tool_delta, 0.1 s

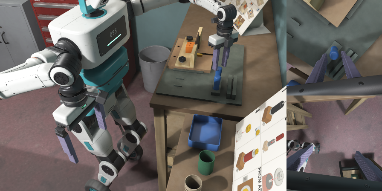R -206 606 511, 0 100 0, -49 0 -87, 128. L 307 739 1044, 0 100 0, 88 1 47, 43. Base. Camera 1707, -5 65 76, 100 7 0

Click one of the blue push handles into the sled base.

R500500500 L500500523500500500500 B500500500
